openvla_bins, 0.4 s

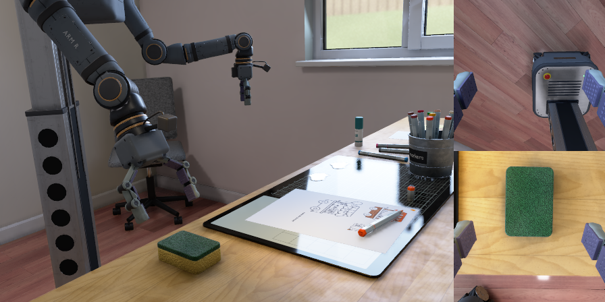R -96 102 747, 43 90 -10, -64 23 -73, 106. L 72 -183 1662, 6 97 25, 9 24 -97, 106. Camera 1109, -6 -97 -24

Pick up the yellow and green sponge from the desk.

128 129 128 128 128 128 255 128 129 128 128 128 128 255
